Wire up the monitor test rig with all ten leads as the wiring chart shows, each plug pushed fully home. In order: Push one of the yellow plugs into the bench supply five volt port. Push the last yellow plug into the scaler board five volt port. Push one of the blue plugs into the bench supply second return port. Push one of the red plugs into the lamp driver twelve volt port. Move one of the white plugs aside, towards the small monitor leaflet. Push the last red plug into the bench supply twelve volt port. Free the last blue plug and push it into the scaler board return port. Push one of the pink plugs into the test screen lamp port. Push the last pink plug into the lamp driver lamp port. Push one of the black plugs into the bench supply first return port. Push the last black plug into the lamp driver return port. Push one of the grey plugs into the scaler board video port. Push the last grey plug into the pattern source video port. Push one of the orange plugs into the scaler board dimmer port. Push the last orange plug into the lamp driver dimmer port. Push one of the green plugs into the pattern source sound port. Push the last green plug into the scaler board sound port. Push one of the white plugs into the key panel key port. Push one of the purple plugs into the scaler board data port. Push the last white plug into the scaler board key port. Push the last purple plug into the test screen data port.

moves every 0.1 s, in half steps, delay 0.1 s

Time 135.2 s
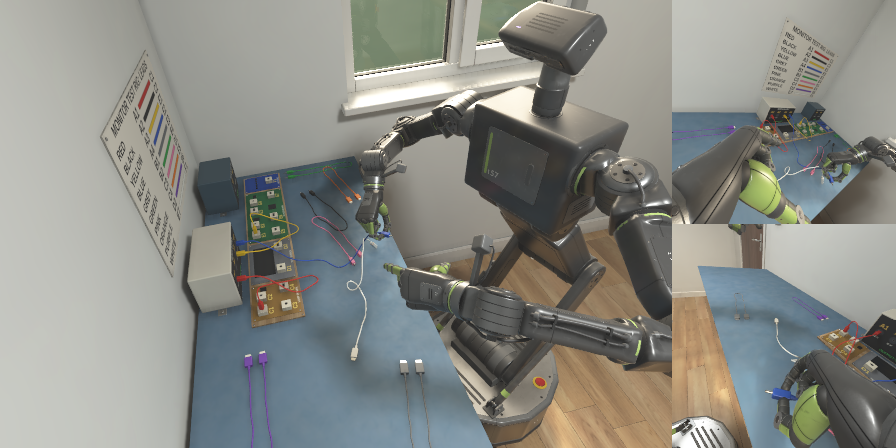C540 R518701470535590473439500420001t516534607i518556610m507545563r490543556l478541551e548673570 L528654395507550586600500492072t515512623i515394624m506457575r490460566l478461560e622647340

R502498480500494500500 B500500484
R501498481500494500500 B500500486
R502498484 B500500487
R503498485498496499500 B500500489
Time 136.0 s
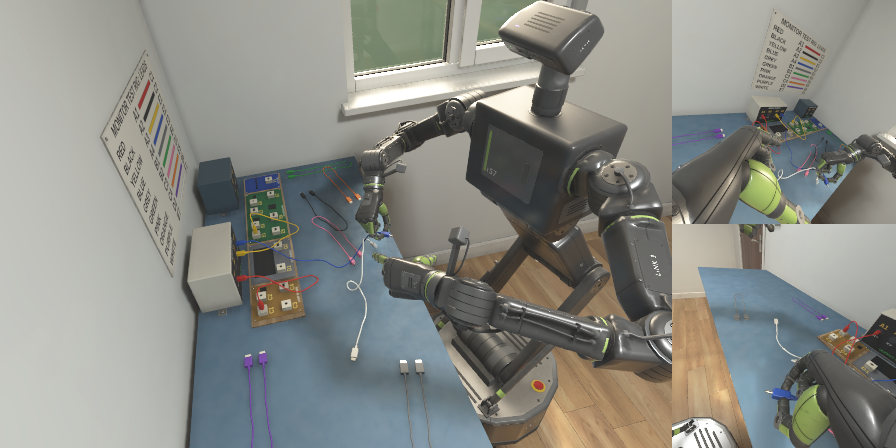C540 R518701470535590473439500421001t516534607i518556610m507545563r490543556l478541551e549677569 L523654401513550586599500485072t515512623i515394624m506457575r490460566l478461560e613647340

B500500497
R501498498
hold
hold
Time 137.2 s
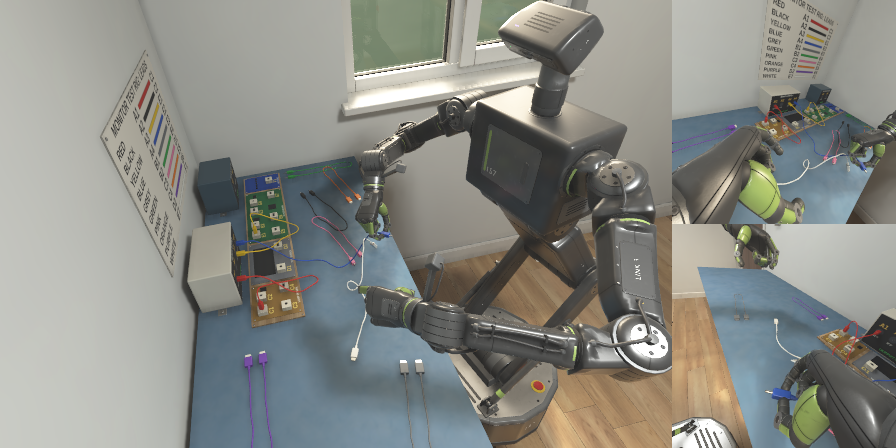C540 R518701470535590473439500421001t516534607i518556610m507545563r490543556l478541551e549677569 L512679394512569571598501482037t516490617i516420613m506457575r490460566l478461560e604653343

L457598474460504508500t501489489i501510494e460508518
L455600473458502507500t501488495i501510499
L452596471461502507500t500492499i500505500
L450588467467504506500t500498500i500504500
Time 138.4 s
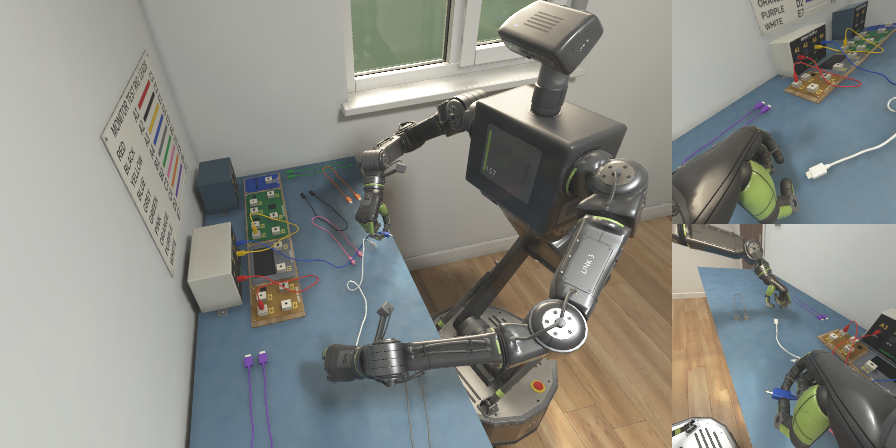C540 R518701470535590473439500421001t515534607i519556610m507545563r490543556l478541551e549677569 L490716379508594533597500478012t517473606i518436606m506457573r490460565l479461559e583659357

hold
L500496500
Li500500501
hold
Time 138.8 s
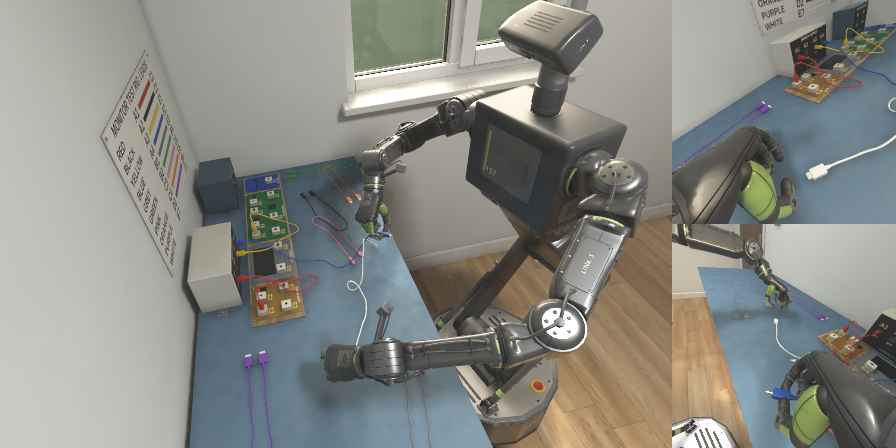C540 R518701470535590473439500421001t515534607i519556610m507545563r490543556l478541551e549677569 L489716379508594533597500478013t517473607i518433608m506457574r490460566l479461560e583659357

hold
L509500519
L515504540
L520510551500498500500e514502490
L520514551
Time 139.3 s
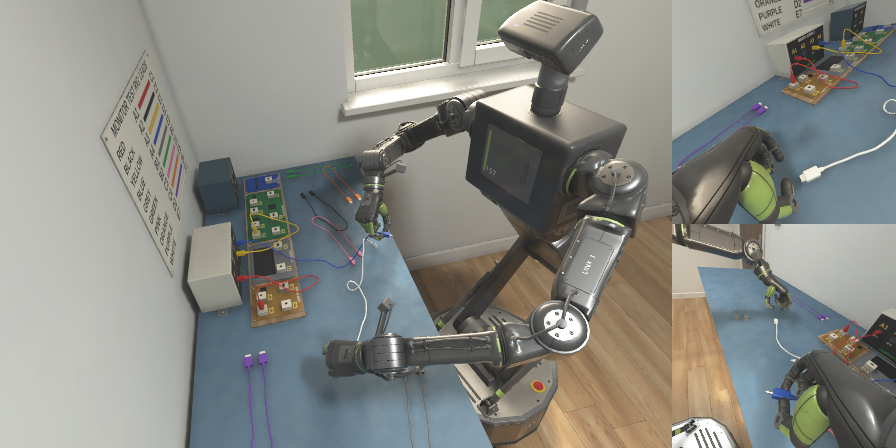C540 R518701470535590473439500421001t515534607i519556610m507545563r490543556l478541551e549677569 L491717385508594533598500478013t517473607i518433608m506457574r490460566l479461560e585660356

L515524535500498500500
L507530517
L504520505
L502506501
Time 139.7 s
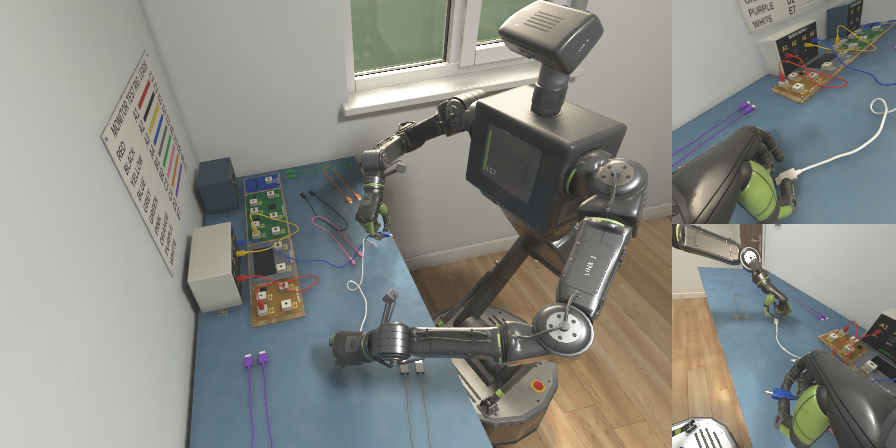C540 R518701471535590473439500421001t515534607i519556610m507545563r490543556l478541551e549677569 L494722391507594533598500479013t517473607i518433608m506457574r490460566l479461560e586661356

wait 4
L503498500
hold
hold
L503500500
L503506500
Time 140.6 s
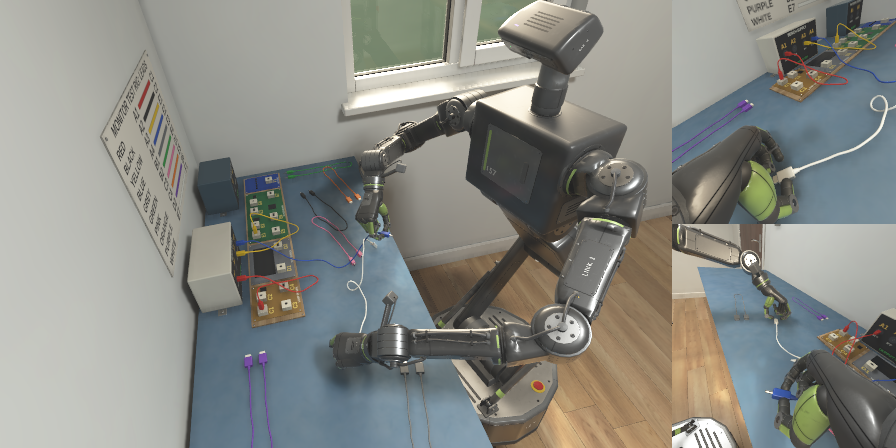C540 R518701470535590473439500421001t515534607i519556610m507545563r490543556l478541551e549677569 L494723391507594533598500479013t517473607i518433608m506457574r490460566l479461560e586662357

L503508500
L503510500
L503510500
L502510501
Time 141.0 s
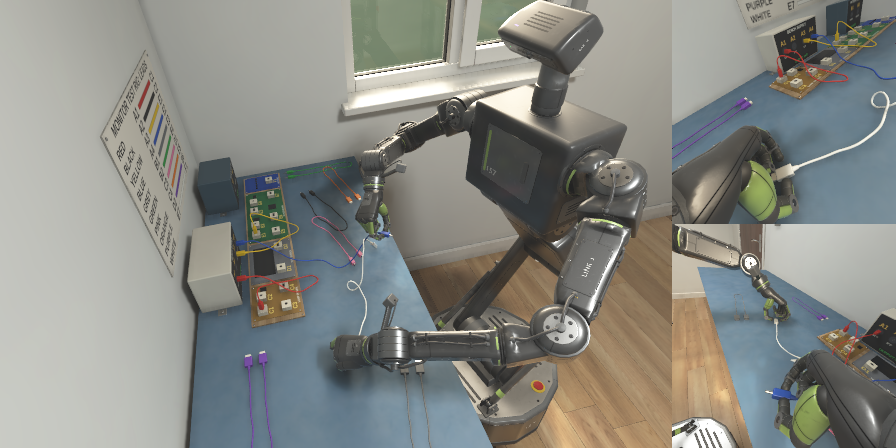C540 R518701470535590473439500421001t515534607i519556610m507545563r490543556l478541551e549677569 L494725391507594533598500479013t517473607i518433608m506457574r490460566l479461560e586663358

L502508501
L503504500
L503498500
hold
hold
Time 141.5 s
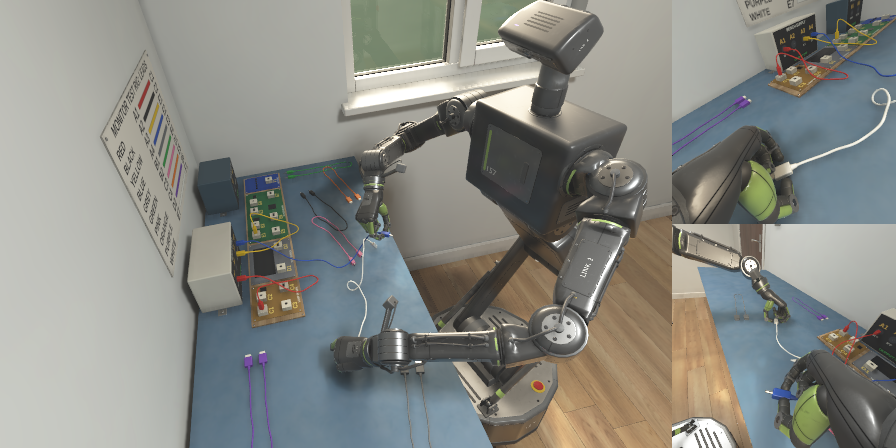C540 R518701470535590473439500421001t515534607i519556610m507545563r490543556l478541551e549677569 L494727391507594533598500479013t517473606i518433608m506457574r490460566l479461560e586664358

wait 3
Lt501499500i500502500
Lt500495500i500505500
Li500505500
Li500505500
Lt500498500i501505500
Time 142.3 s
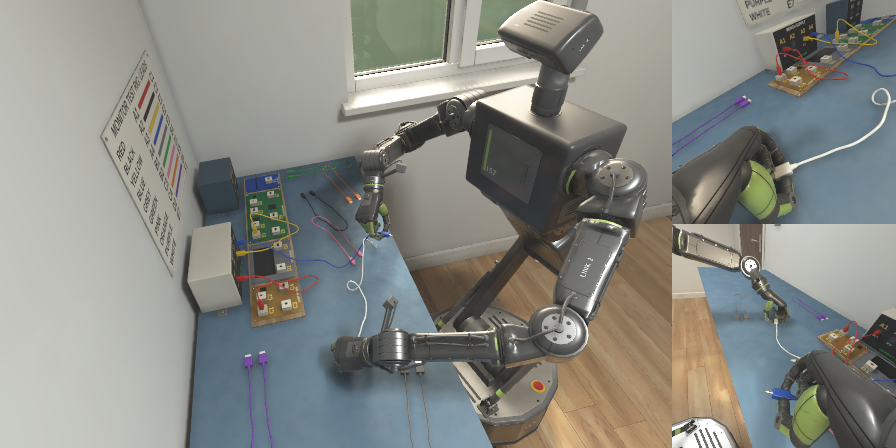C540 R518701470535590473439500421001t515534607i519556610m507545563r490543556l478541551e549677569 L494727391507594533598500479007t517469606i518437608m506457574r490460566l479461560e586664358

Li501506500
Lt500501500i500501499
Lt500499498i500503497m500500499r500500499l500500499
Lt501495497i501506496m500500497r500500497l500500497
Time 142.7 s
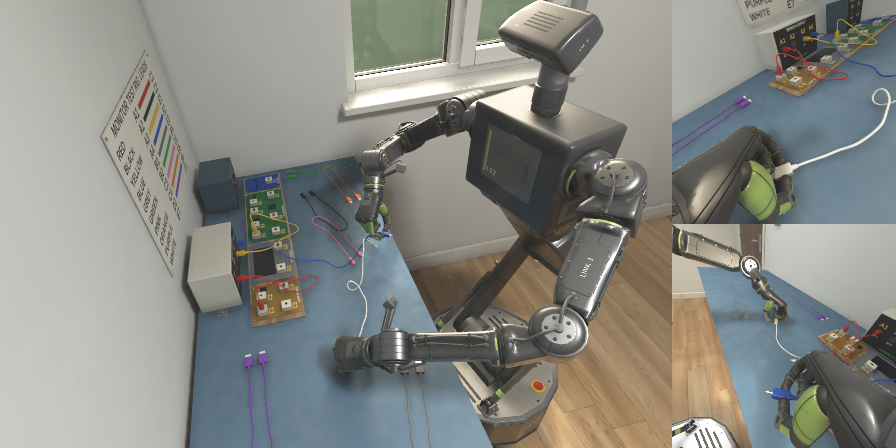C540 R518701470535590473439500421001t515534607i519556610m507545563r490543556l478541551e549677569 L494726391507594533598500479005t517469607i518440609m506457574r490460566l479461560e586664358

Lt501494497l501500497
Lt501498499i501503499m500500497r500500497
Lt500499499m500500497r500500497l501499498
Lm500500497r500500497l500500498
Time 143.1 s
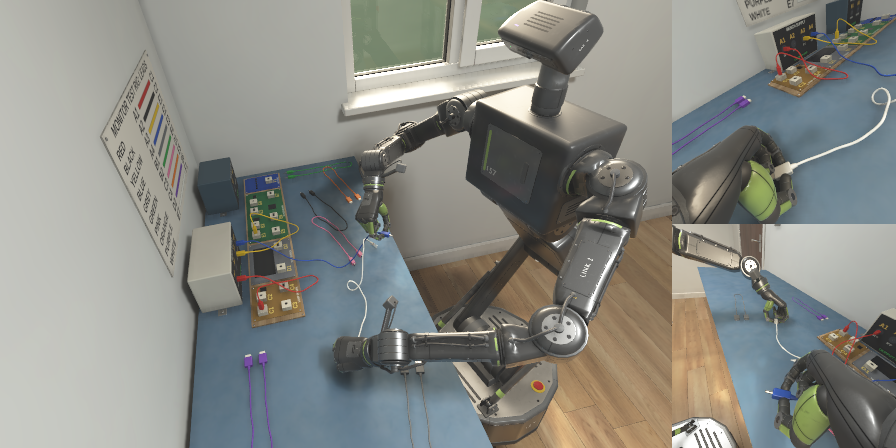C540 R518701470535590473439500421001t515534607i519556610m507545563r490543556l478541551e549677569 L494727391507594533598500479004t518467606i519440608m506457570r490460563l479461557e586664358

Lm500500497r500500497l500500498
Lm500500497r500499497l500500498
hold
R503504500 L503492490m500499498l500499498
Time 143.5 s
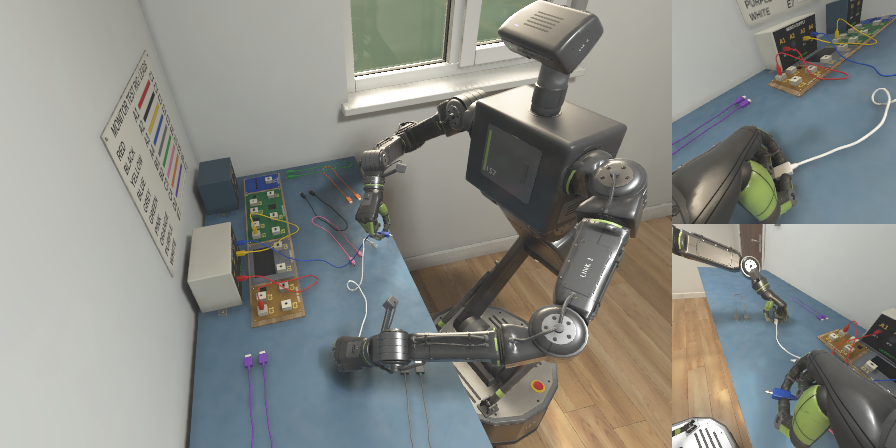C540 R518701470535590473439500421001t515534607i519556610m507545563r490543556l478541551e549677569 L494727391507594533598500479004t518468606i519440608m506457567r490460559l479460554e586664358

R503516500 L506484467
R503526500 L511480446500496500500m500499499r499499499l500499499
R503528500 L515484434500492500500
R503528500 L519490432500490500500
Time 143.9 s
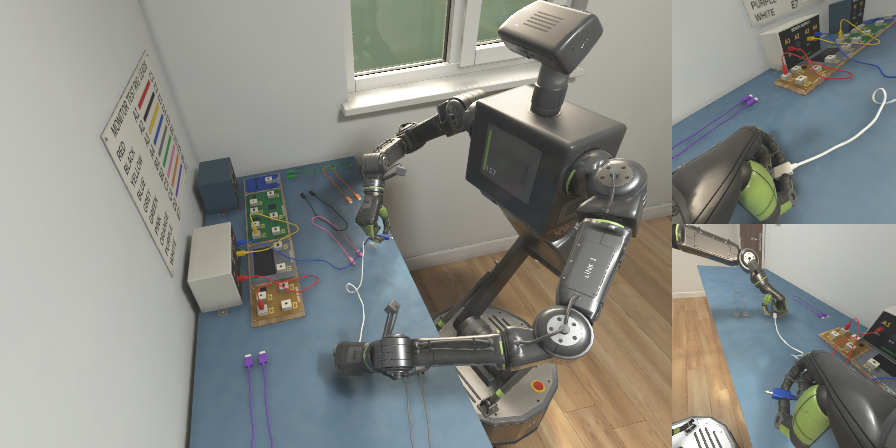C540 R518705470535590473439500421001t515534607i519556610m507545563r490543556l478541551e551678569 L495724385507594533598500480005t518468606i519440608m506456565r490459558l478459552e588663356

R503528500 L519494432499486502500
R503524500 L520496431499482502500
L521498432500482500500
L521500432500480500500e523490482
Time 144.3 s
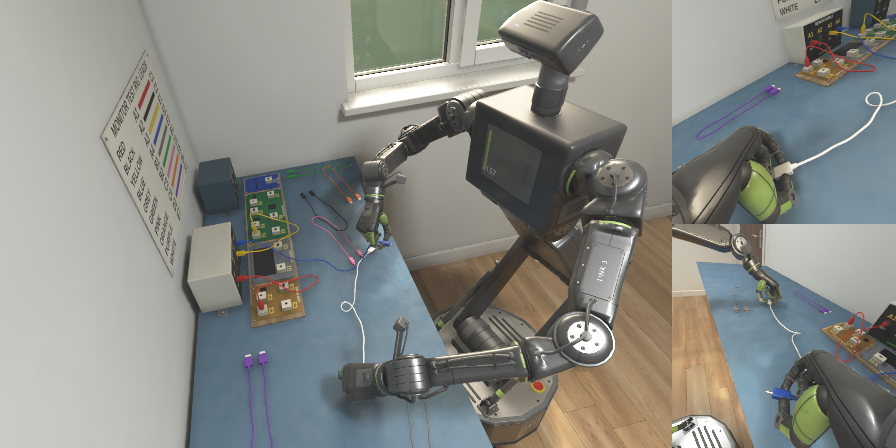C540 R518711470535590473439500421001t515534607i519556610m507545563r490543556l478541551e553680568 L498723370503594533600500490005t518468606i519440608m506455565r490458558l478459552e594662352

L521500432500478500500
L521500432500478500500
R502498501 L521504432500480500500
L520504433500482500500
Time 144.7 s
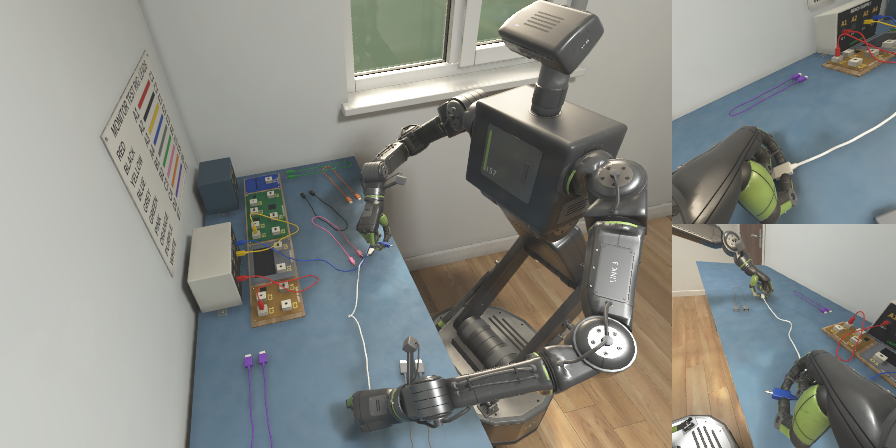C540 R518711470535590473439500421001t515534607i519556610m507545563r490543556l478541551e553680568 L502724354498594534600500508005t518468606i519440608m506455565r490458558l478459552e601660348

L520506433500482500500
L522506435500484500500
L523508433500486500500
L521506436499490502500
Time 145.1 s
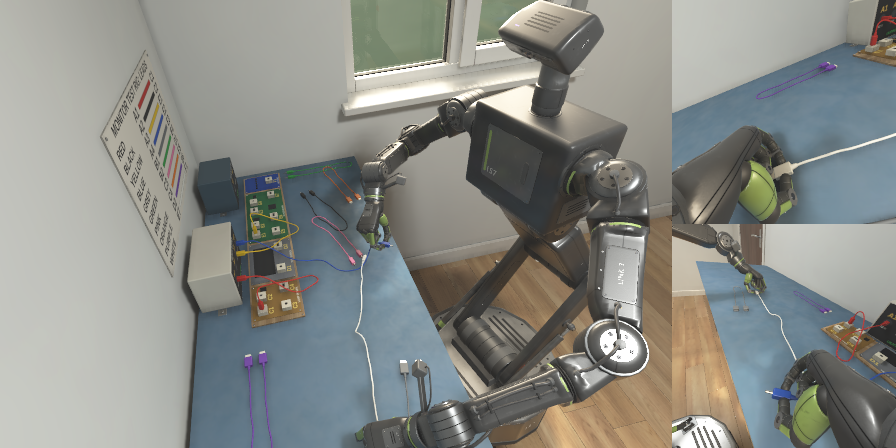C540 R518711470535590473439500421001t515534607i519556610m507545563r490543556l478541551e553680568 L506725341494594534598500519005t518468606i519440608m506455565r490458558l478459552e603661347

L517506446499494502500
L513504460
hold
Li500504498m500500499r500499499
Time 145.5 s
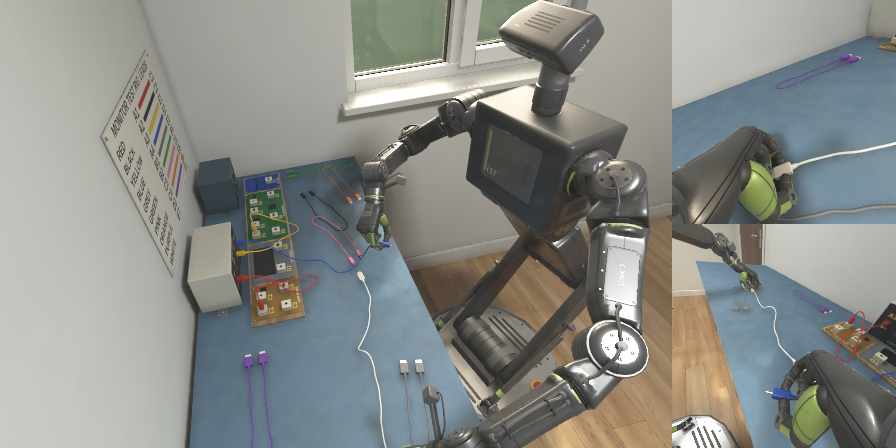C540 R518711470535590473439500421001t515534607i519556610m507545563r490543556l478541551e553680568 L509727329491594533597500524005t518468606i519440608m506455565r490458558l478459552e603662348

Lt500498499
Lm500500499l500499499
L503500500t500497498i501506497m500500499r500499499
L505500489500498500500t500496498i501507497
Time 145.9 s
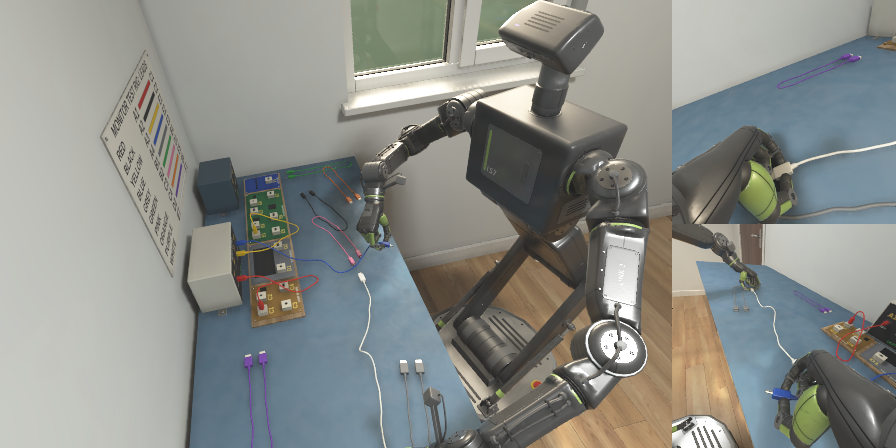C540 R518711470535590473439500421001t515534607i519556610m507545563r490543556l478541551e553680568 L509727329491594533597501524004t518467606i518440608m506455564r490458557l478459552e602662348

L508500469500496500500t500495497i502508496
L511502449500486500500
L514504439500466500500i501508496e505490493
L517504438500460500500
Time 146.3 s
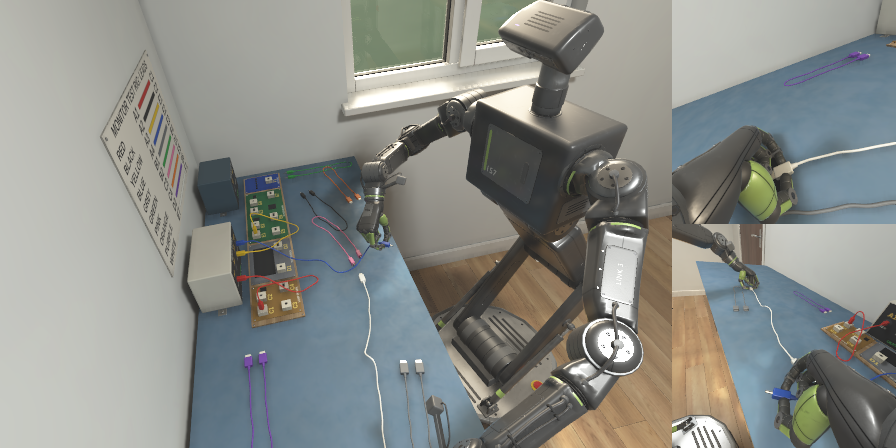C540 R518711470535590473439500421001t515534607i519556610m507545563r490543556l478541551e553680568 L510727323490594533596501528004t519467606i519440608m506455563r490457556l478458551e601662348

L517504446500474500500
L511506461501488498500
L507506480
hold
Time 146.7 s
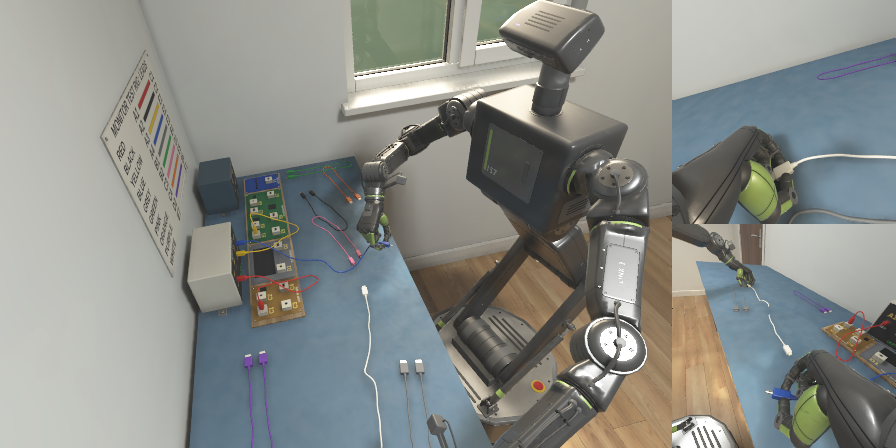C540 R518711470535590473439500421001t515534607i519556610m507545563r490543556l478541551e553680568 L512727312484594531589500546004t519467606i518440607m506455563r490457556l478458551e601660348

hold
hold
L501500498500500500500
hold
hold
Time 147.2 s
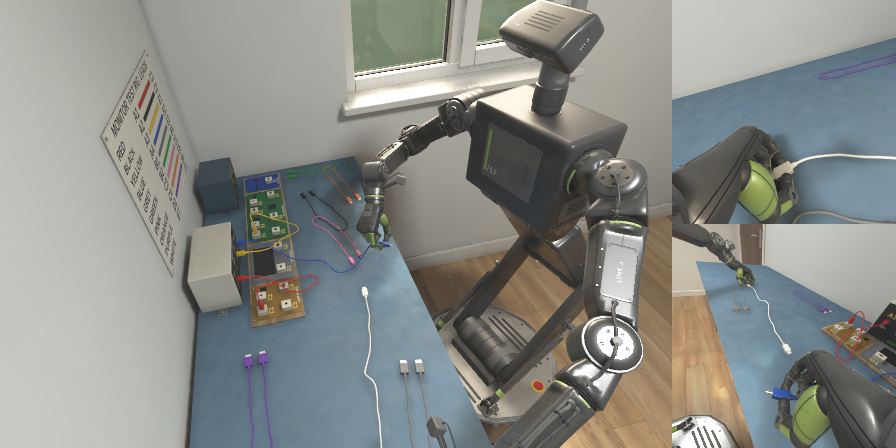C540 R518711471535590473439500421001t515534607i519556610m507545563r490543556l478541551e553680568 L512727312484594530589500546004t519467606i518440607m506455563r490457556l478458551e600660348

hold
L502498501
hold
hold
